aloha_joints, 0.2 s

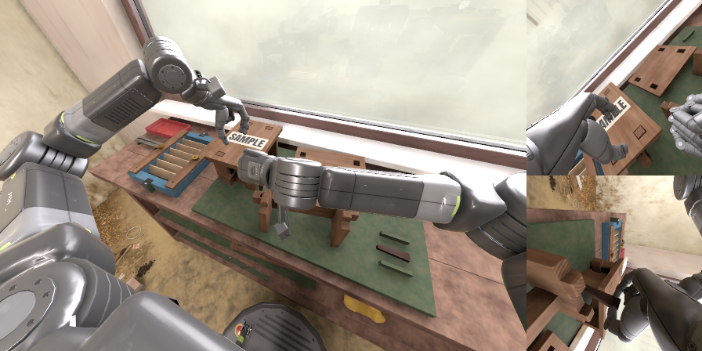R joints 94 3 -88 110 36 -60 -3, 426 205 184, 80 15 -59, -22 97 -5, 7, tips 18 31 107, 18 61 109, 6 45 62, -10 43 56, -22 42 50. L joints 91 72 -60 115 82 -81 30, 468 307 241, -1 -3 -100, -97 23 1, 52, tips 15 -13 124, 23 -80 126, 6 -80 125, -10 -40 66, -22 -39 59. Torso joints 221. Base. Camera 123 40 527, 60 32 -73, 43 -90 -5
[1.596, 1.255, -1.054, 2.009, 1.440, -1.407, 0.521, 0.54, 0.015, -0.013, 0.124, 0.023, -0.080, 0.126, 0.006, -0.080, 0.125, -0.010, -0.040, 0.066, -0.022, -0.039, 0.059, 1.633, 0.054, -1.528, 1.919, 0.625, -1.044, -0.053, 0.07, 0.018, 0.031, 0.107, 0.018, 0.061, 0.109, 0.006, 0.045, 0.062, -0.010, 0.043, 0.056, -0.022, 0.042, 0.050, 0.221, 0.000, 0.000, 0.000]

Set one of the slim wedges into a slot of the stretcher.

[1.596, 1.256, -1.053, 2.009, 1.441, -1.406, 0.519, 0.55, 0.015, -0.013, 0.124, 0.023, -0.079, 0.125, 0.006, -0.080, 0.125, -0.010, -0.040, 0.065, -0.021, -0.039, 0.059, 1.609, 0.062, -1.544, 1.924, 0.595, -1.035, -0.049, 0.00, 0.018, 0.041, 0.101, 0.020, 0.048, 0.101, 0.006, 0.046, 0.061, -0.010, 0.044, 0.055, -0.022, 0.043, 0.049, 0.221, 0.000, 0.000, 0.000]
